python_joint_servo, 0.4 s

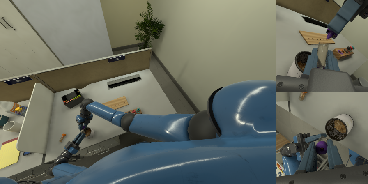R joints -46 38 50 35 -79 -167, 412 305 182, -29 51 -81, 38 -71 -59, 26. L joints 63 -3 70 78 -102 -94, 378 334 129, 73 -67 -11, -60 -71 36, 22. Torso joints 758. Base. Camera 98 -24 922, 53 -19 -83, -33 -94 0
right.servo_j([-0.796, 0.664, 0.875, 0.619, -1.383, -2.914])
right.gripper.move(0.026)
left.servo_j([1.108, -0.046, 1.224, 1.364, -1.783, -1.632])
left.gripper.move(0.022)
torso.move(0.758)
base.move(0.000, 0.000, 0.000)

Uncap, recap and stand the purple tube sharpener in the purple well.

right.servo_j([-0.813, 0.681, 0.802, 0.624, -1.328, -2.933])
right.gripper.move(0.018)
left.servo_j([1.103, -0.036, 1.219, 1.367, -1.778, -1.845])
left.gripper.move(0.014)
